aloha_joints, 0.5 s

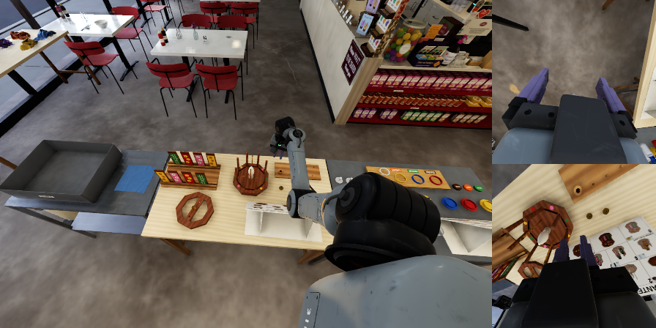R joints 12 17 68 78 -30 -99 50, 280 -685 277, 0 0 -100, -100 -4 0, 24. L joints -27 16 -20 135 -4 -95 29, 277 168 319, 18 0 -98, 0 -100 0, 94. Torso joints 728. Base. Head -66 55. Camera 190 -66 1051, 24 -52 -82, -91 -41 0
[-0.465, 0.273, -0.349, 2.357, -0.071, -1.663, 0.511, 1.00, 0.204, 0.291, 1.178, 1.368, -0.529, -1.735, 0.864, 0.26, 0.728, 0.000, 0.000, 0.000, -1.149, 0.958]

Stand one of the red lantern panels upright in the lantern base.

[-0.465, 0.273, -0.349, 2.357, -0.071, -1.663, 0.512, 1.00, 0.232, 0.354, 1.099, 1.316, -0.324, -1.743, 1.107, 0.26, 0.728, 0.000, 0.000, 0.000, -1.149, 0.958]
